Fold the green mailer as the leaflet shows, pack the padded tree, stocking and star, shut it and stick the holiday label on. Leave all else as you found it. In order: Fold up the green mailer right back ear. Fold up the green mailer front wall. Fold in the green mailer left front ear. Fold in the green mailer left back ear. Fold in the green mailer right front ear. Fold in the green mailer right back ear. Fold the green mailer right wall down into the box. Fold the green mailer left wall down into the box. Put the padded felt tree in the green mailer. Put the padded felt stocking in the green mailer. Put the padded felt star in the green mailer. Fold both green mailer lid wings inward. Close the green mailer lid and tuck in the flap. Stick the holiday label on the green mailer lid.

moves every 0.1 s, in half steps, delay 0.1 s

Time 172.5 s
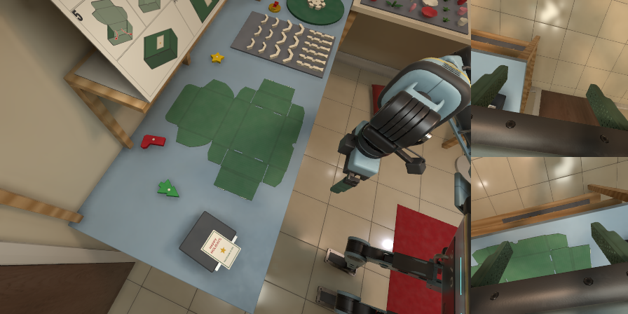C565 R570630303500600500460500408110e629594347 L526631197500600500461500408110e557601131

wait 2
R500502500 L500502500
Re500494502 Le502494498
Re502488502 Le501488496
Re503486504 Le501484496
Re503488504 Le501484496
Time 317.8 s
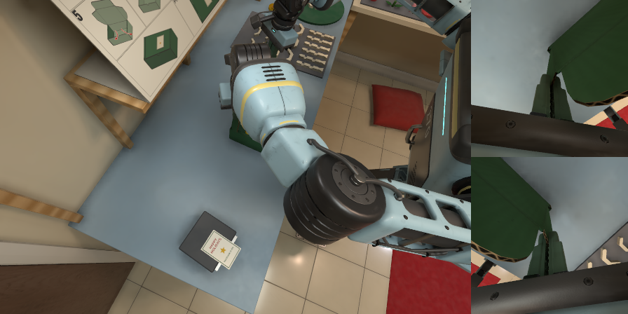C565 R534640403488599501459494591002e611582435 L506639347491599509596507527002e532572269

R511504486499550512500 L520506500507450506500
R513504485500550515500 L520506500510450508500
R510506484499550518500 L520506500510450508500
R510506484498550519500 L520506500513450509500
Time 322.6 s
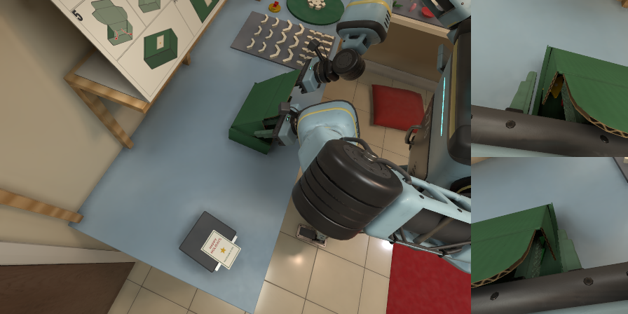C565 R549649391434568531544501590024e611568431 L525649344433568531541499591036e534567271

R560444492501496497500 L549446477e514456487
R564454514498486492500e574472545 L558440478e521448493
R553476537498474486500e609508577 L559442488e521452502
R538498553496462482500e630542590 L559448504e522460514
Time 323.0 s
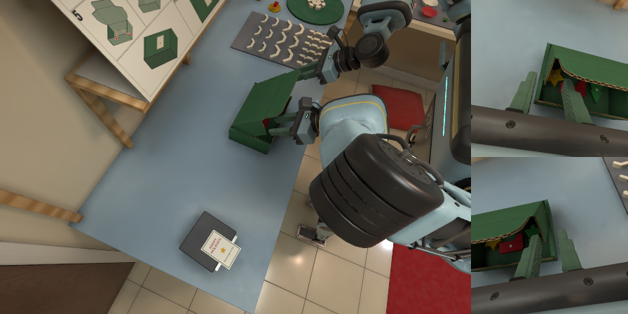C565 R561641395436573521531500595024e626564440 L537636340433568531541498591036e538558269

R516508559496454482500e630550576 L552452513490508502500e527458525
R496518557497450484500e604540549 L541464516475524512500e529456529
R480518551497450488500e568518523 L528474518466536516500e526470528
R468514541495454494500e535500508 L520482519464538517500e515488524
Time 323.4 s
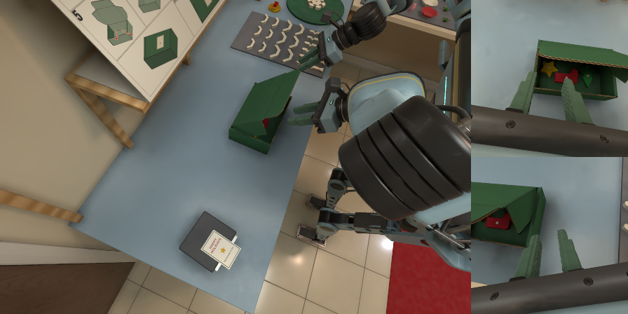C565 R561644405440580499500501600024e648572452 L545629343433568531554516583036e544549275

R463514535494458496500 L516484521466534516500e513490523
R465512529495462498500 L515488522469532514500e518484525
R467510524496464500500e490516502 L513488523473530513500e515492522
R465510520495464503500e489542510 L513490523473528513500e499508516
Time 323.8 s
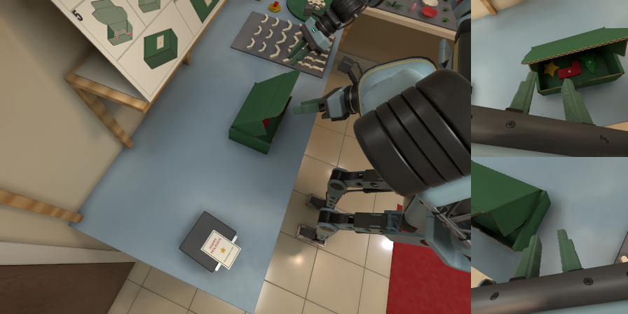C565 R553646412444580478472506596024e648572452 L548626348433567531568540561036e547547280

R463514519493464503500e488562512 L512494525471530513500
R461510520494464505500e482572508 L509492529469532514500
R461512520493462508500e476578505 L510492531466534516500
R456514518490458511500 L511492533464538517500e505506526
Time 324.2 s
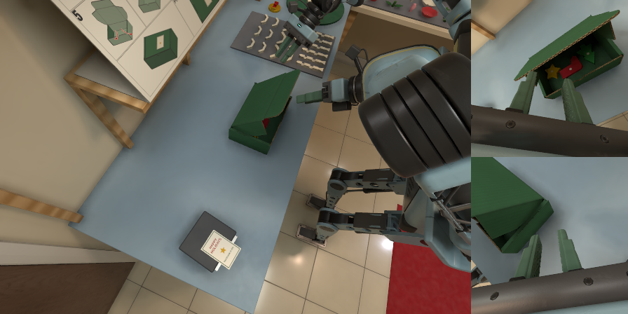C565 R544649417450577460447510584024e645587454 L551625354433568530574559532036e550546285

R450514516489456514500 L510490535462540518500e505506526
R450520512488458517500 L508494536460540518500e516496530
R451516507487462519500 L509492538461540520500e528486531
R451514503488464521500 L511492537460540518500e513502527
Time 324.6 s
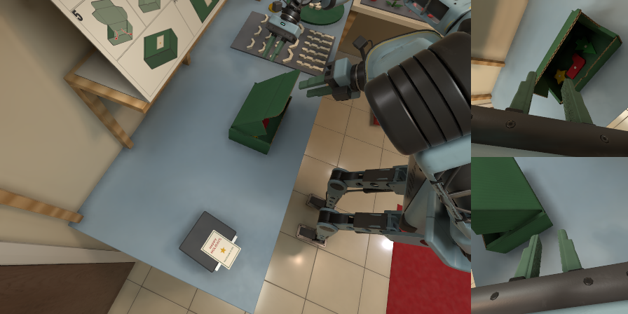C565 R533653420458565436421508561024e632600450 L553623363432567531566574486036e553545291

R452518491487466524500 L507494525471530513500e497516517
R451518479487468524500 L501496511487514506500e494512507
R458522462491478518500
R463516449
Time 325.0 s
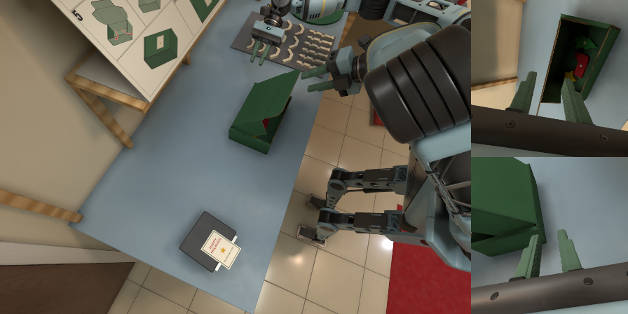C565 R523657413464553423410500543024e617610439 L553622365432567531561574472036e552548294

R470516441
R473514437500500500500
R475514437
R477510436 L500500500
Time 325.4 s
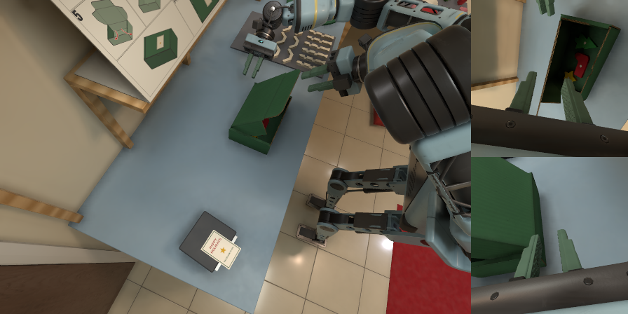C565 R517660400464553423410500543024e612613434 L554622365432567531561574472036e552547293

R484506452
R494502478
hold
hold
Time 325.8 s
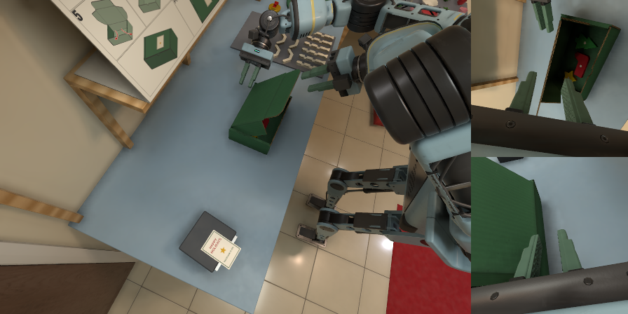C565 R516660395464553423410500543024e610613433 L554622366432567531561574472036e552547293

R501500502500500500476 L496504502
R506500495 L484514508498500496500
R514502487 L469526514497500495500
R516504486 L466532516497500495500
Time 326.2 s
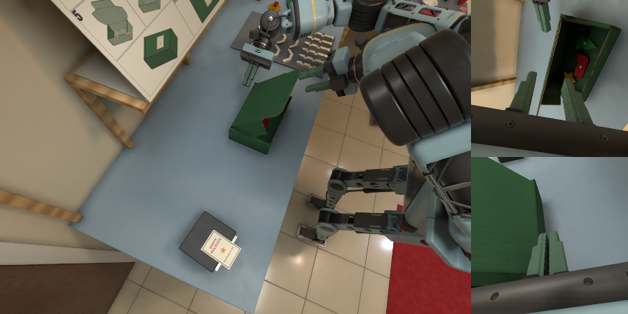C565 R518661393464553423410500543000e612613434 L549626368434569530563572471036e550550294

R515504489 L471532513497500495500
R512502488 L476528511497500495500
R511502490 L482522508498500496500
L489512505499500498500
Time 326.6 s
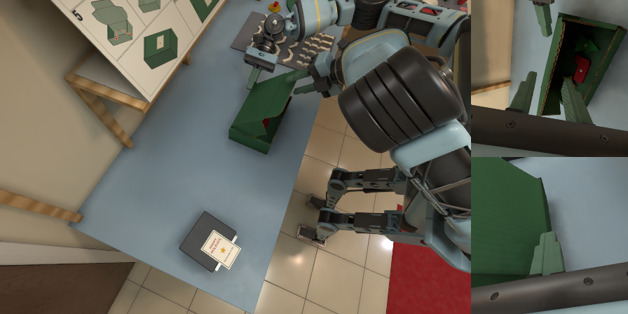C565 R520661391464553423410500543000e614613436 L545631370436571529565570470036e548555294

L496504502
hold
R499500498
hold
hold
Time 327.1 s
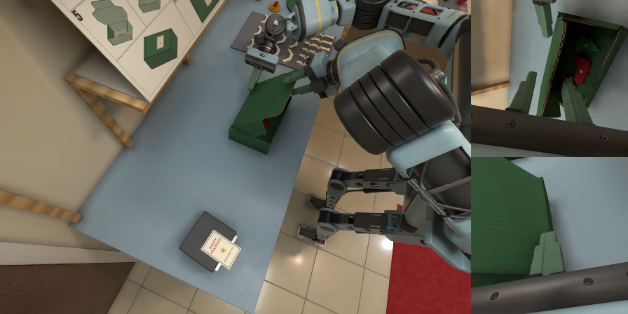C565 R520661391464553423410500543000e614613436 L544631370437572529565570470036e547555294

hold
L503498501
hold
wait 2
L500500500500500500464
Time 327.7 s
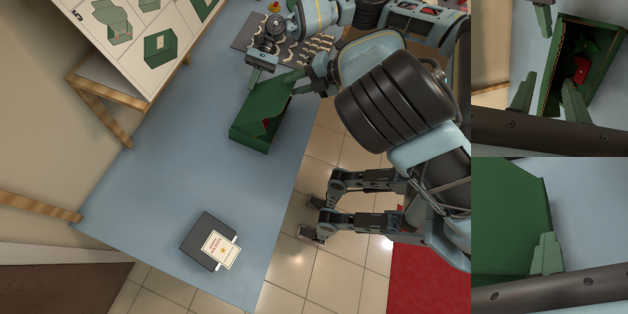C565 R520661391464553423410500543000e614613436 L545631370437572529565570470036e547555294

hold
hold
hold
hold
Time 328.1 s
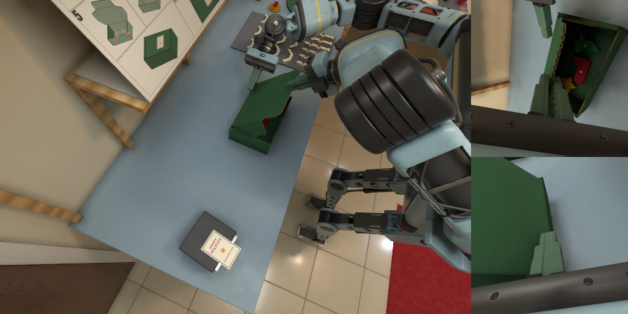C565 R520661391464553423410500543000e614613436 L545631370436572529565570470002e547555294

hold
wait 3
Le486518493
Le476534491
R500500500 L497502499501500502500e476536491
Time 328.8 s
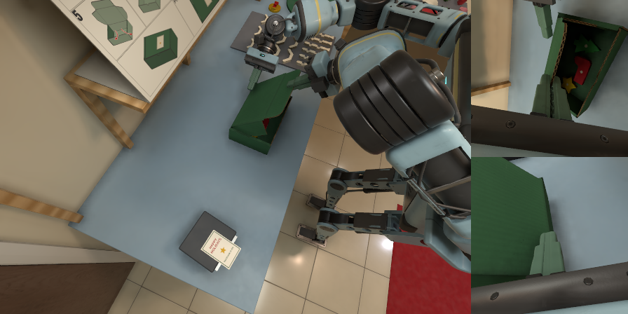C565 R520661391464553423410500543000e614614436 L545631370436572529565570470002e545559294

L499504498506500513500e492522506
L502506499512500525500
L502506499515500533500
L502506499515500533500
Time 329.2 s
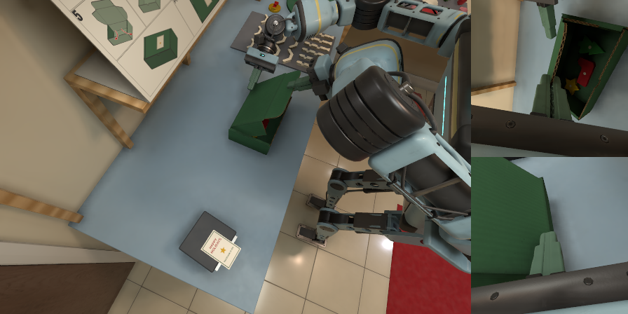C565 R520661391464553423410500543000e614613436 L545632369427559534554581475002e545562297

L500506500515500533500
L500506500516500534500
L498508501516500534500
L499508503515500533500
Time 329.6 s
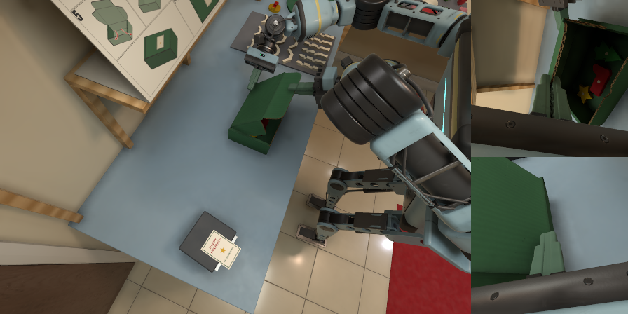C565 R520661391463553423410500543000e614613436 L546634369415536539533593485002e550565306

L499504503510500522500
L499500503503500507500e510502513
L496496502496500491500e500486491
L498496501492500482500
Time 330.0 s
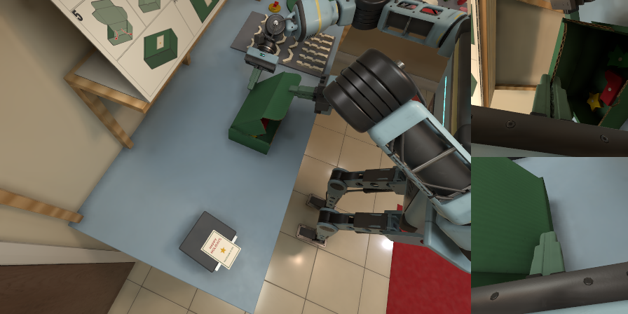C565 R520661391463553423410500543000e615613437 L546634369413530540527595488002e551566309

L498494501490500478500
L498496501489500476500
L498496501489500476500
L500496500490500478500
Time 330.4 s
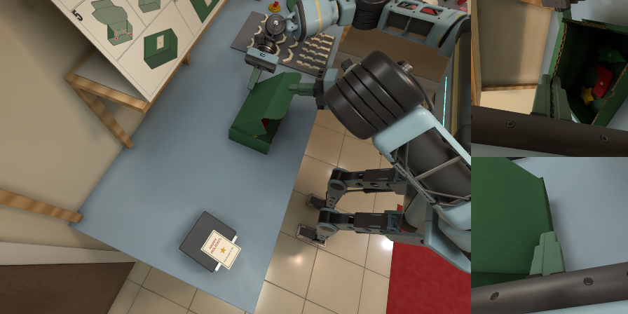C565 R520661391464553423410500543000e615613436 L546633369420547537543588480002e548563302

L500498500493500485500
hold
hold
hold
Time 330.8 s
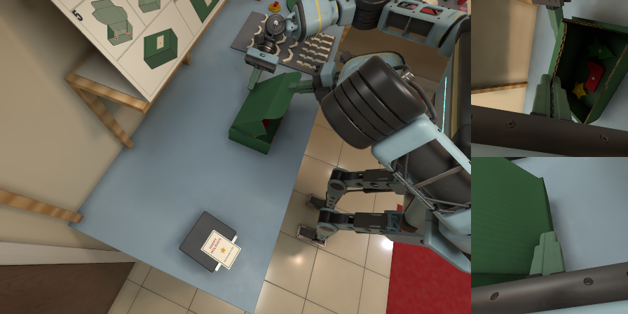C565 R520661391464553423410500543000e615613436 L546632369423553535549585478002e547562300

hold
hold
L497502499
hold
hold
L500500500
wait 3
R487504506 L500500500500500500512
R476510511
R477520506
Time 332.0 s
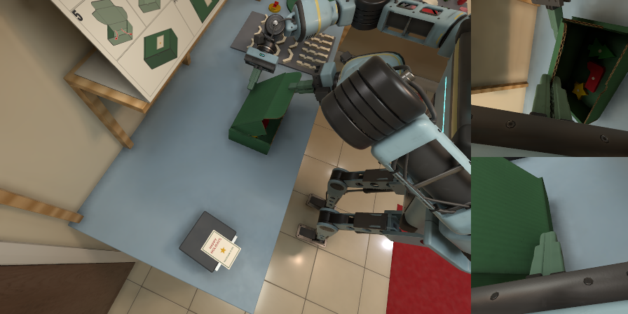C565 R518662392464553423410501543000e612614434 L546633369423553535549584478014e547562300

R485526500 L504498500
R494530496 L527482496497500495500
R499532494 L547468498495500489500
R508528490 L547468525492500482500
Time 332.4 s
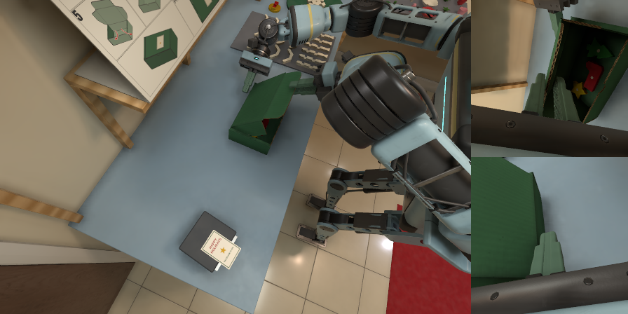C565 R516668392464553423410500543000e609618430 L551629369425557534552582476014e548560300

R513522485 L534482550489500476500
R510514493 L517492541492500484500
hold
R502500499
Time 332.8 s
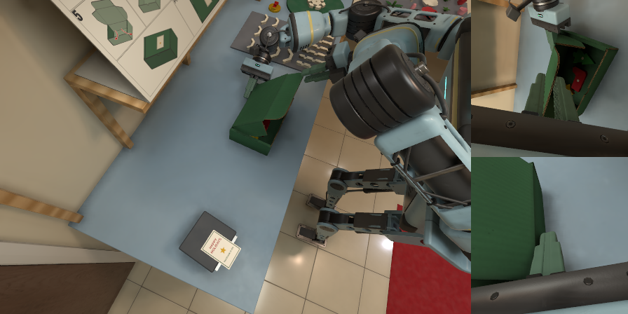C565 R518671390464553423410500543000e611620431 L556626376432567531561574472014e550560303

hold
R500500500 L500500500
hold
L500500500499500498486
L500506496499504498500
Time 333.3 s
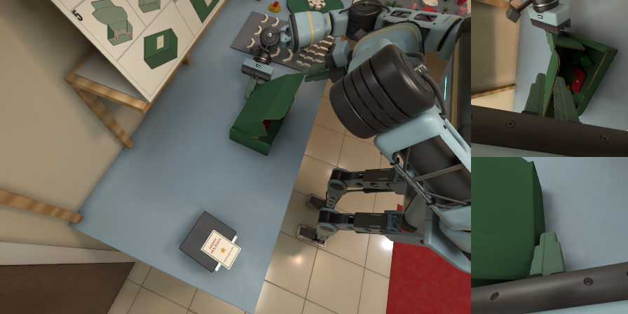C565 R518671390464553423410500543000e611620431 L556626376433567531561574472014e550560302

L498512492500506500500
L494516496
L490516502500502500500
L500520500
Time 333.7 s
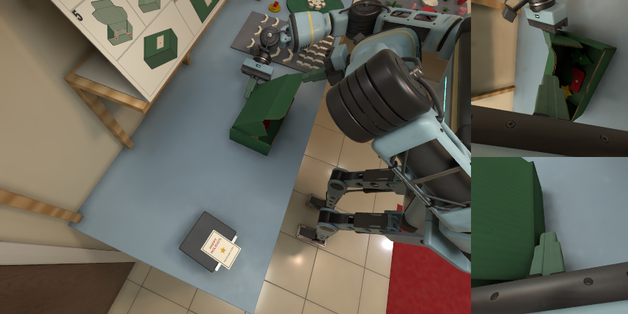C565 R518671390463553423410500543000e611620431 L555629375434567533560574470000e548562301

L507528497
L509536496
L506540495e502516514
L503546497e503518516
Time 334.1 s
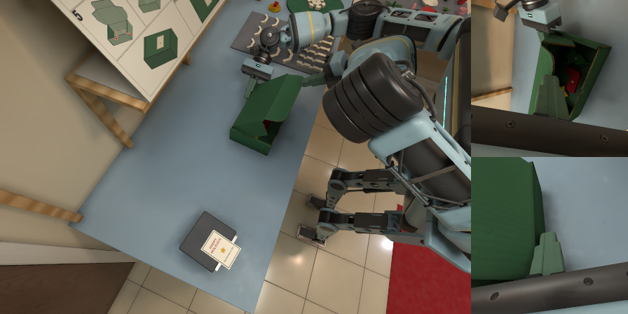C565 R518671390463553423410500543000e611620431 L557635374434567533560574470000e548564304

L497548499
L491550504
L485550507
L480548509
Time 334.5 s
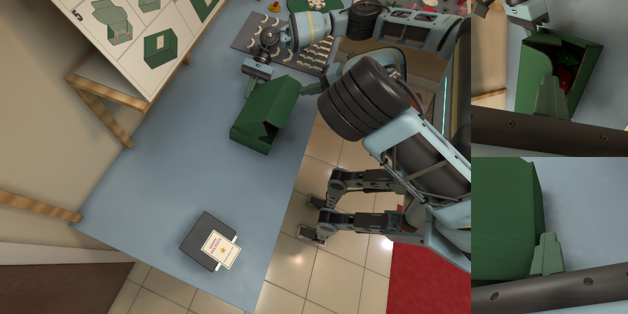C565 R518671390463553423410500543000e611620431 L557645375434567533560574470000e548570307

L476546511499500498500
L484546508493500485500
L493546503486500474500
L499546498483500468500
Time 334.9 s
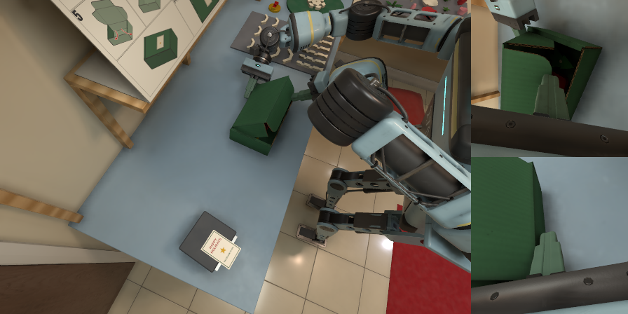C565 R518671390464553423410500543000e611620431 L554655376441575530567566466000e546576306

L501548497484500466500
L502546499484498466500
L500542500483498468500e490528492
L500528500491500480500e497514499
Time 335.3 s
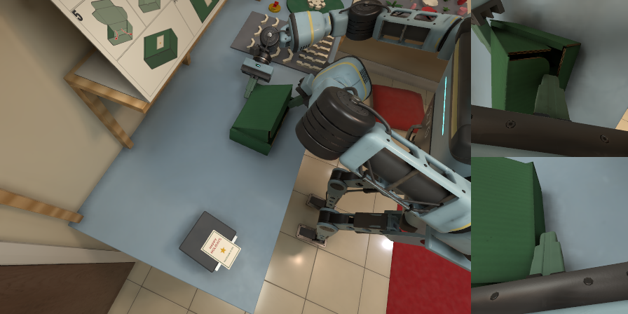C565 R518671390464553423410500543000e611620431 L554663376458588521579547461000e543583303

L498510501497500493500e500502500
Le501504502
hold
hold
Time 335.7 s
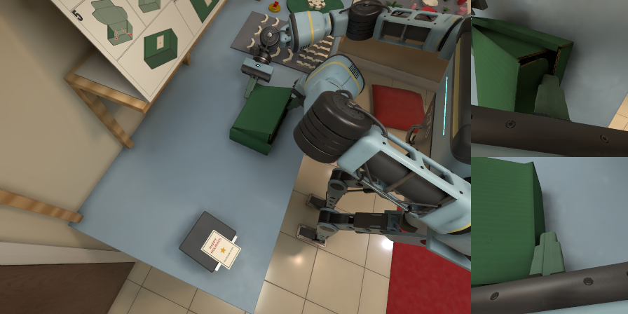C565 R518671390464553423410500543000e611619431 L554664376463591518582541459000e543583303

hold
R493472494504492500500
R490442489510482498500
R499424487512478497500
R516432488512478497500
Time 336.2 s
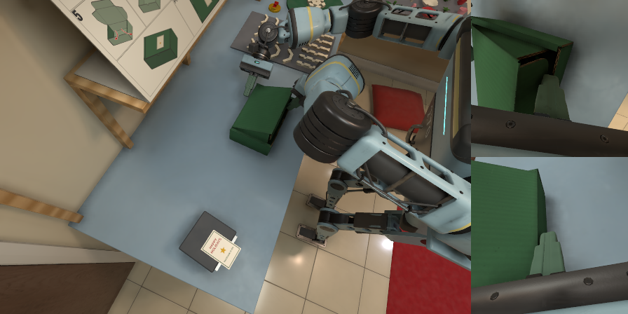C565 R517661388472558423406499533000e607612430 L554664376463591519582541459000e543583303

R541450479510476498500
R561472470507476497500
R570494465507476497500e524482528
R566508467505476497500e519486522
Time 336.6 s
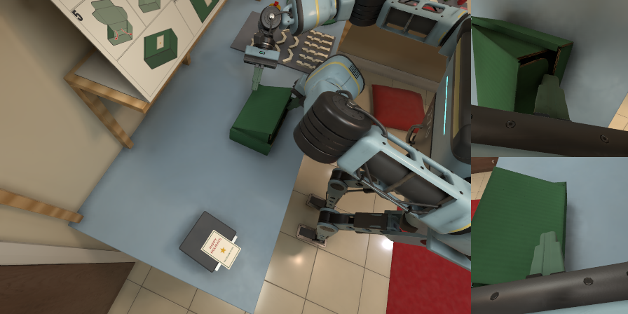C565 R527654383485563423402499519000e610606435 L554664376463591519582541459000e542583303

R543522478504484498500
R515528491 L502508499
R504530498 L506508495
R504538498 L514504491
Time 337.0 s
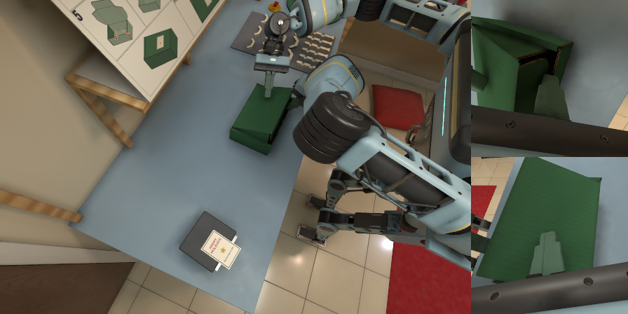C565 R534658379492564424400499510000e612607436 L555665376463591519582541460000e542583303

R505536497 L523496487
R505534497 L525488486
R501524497 L516484492
R502526499
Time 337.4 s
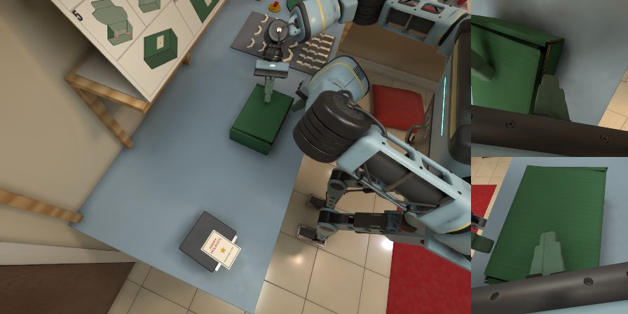C565 R535662379492564423400499510000e612609436 L559663373463591518582541459000e542581303

L500500500
hold
R503522501
hold
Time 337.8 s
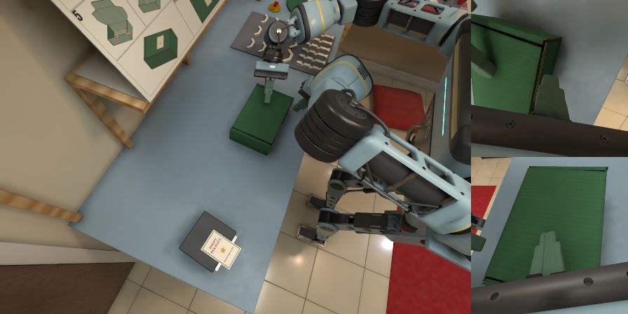C565 R535663378492563423400499509000e612610436 L559663373464591518582541459000e542581303

hold
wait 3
L499500503
L497500503
hold
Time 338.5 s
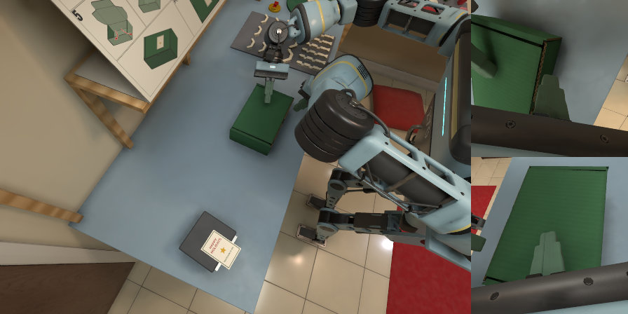C565 R535663378492563423400499509000e612610436 L559662373464591518582541459000e543581303

hold
hold
Le497512497
Le489540490
L498500501e483566483
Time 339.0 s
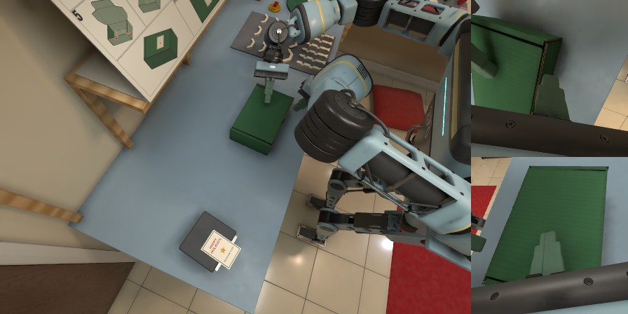C565 R535663379492563423400499509000e612610435 L559662373464591518582541459000e541585302

Le485576483
Le491576485
Le496574486
Le501574488
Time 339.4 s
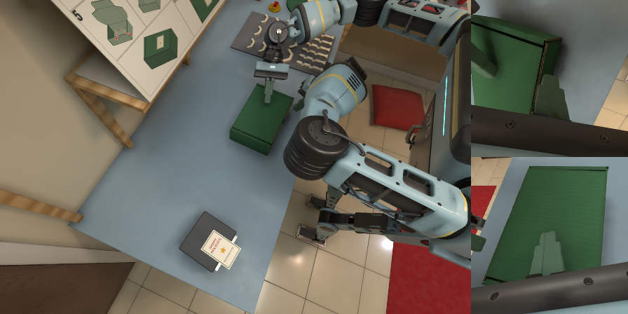C565 R535663378492563423400499509000e612610435 L559662373464591518582541459000e539601298

Le507574490
Le512572492
Le516572492
L498500501500500500530e519568493
